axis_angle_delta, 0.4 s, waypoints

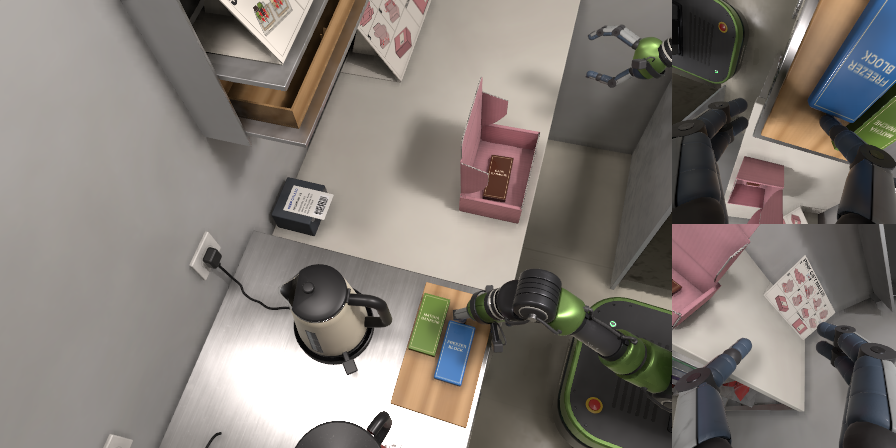R 449 -444 266, 95 -12 -30, 19 -52 83, 72, tips 0 -45 146, 12 44 147, -12 44 147. L 506 200 139, 5 -13 -99, 93 37 0, 80, tips 0 49 145, 12 -47 146, -12 -48 147. Base. Camera 471 605 1386, 30 -36 -88, -91 -38 -16

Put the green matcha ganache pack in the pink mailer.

right position: 0.0 0.0 0.0; gripper: 7.2; thumb: 0.0 0.0 0.0; index: 0.0 0.0 0.0; middle: 0.0 0.0 0.0
left position: -0.1 3.1 0.1; rotation: 0.91 0.01 0.41 0.2; gripper: 8.0; thumb: 0.0 0.1 0.0; index: 0.0 0.0 0.0; middle: 0.0 0.0 0.0
base: 0.0 0.0 0.0
